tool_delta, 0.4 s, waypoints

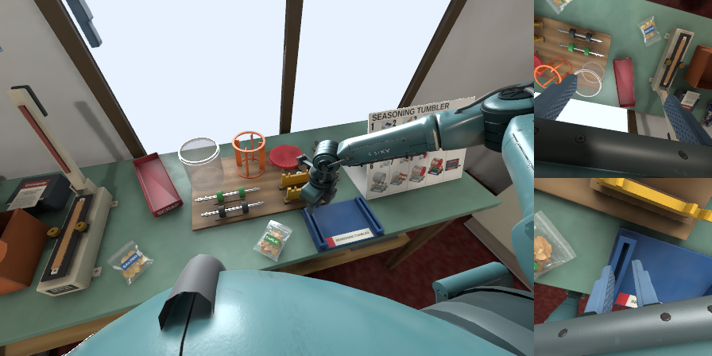R 143 546 370, 0 100 0, 71 0 71, 24. L -298 86 323, 0 100 0, -97 0 -26, 110. Base. Head -15 48. Camera 625, 0 74 67, 100 0 0

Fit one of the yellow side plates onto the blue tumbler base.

R529517481500500449500 L500500500 B500500500
